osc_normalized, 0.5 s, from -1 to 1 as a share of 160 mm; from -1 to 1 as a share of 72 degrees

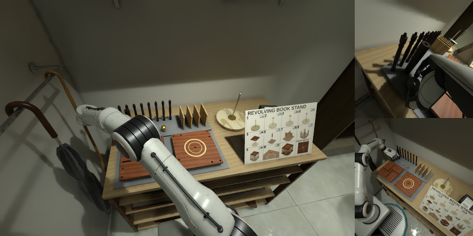R 708 339 866, 13 5 -99, 37 -93 0, 26, tips 24 33 155, 24 97 157, 9 64 90, -14 60 80, -31 59 73. Base. Camera 24 142 1567, 72 -14 -67, -19 -98 0

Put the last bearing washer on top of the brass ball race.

[-0.006, -0.381, 0.330, -0.005, -0.001, -0.012, 0.84, 0.000, 0.000, 0.000, 0.000, 0.000, 0.000, 0.000, 0.000, 0.000, 0.000, 0.000, 0.000, 0.000, 0.000, 0.000, 0.000, 0.000, 0.000]
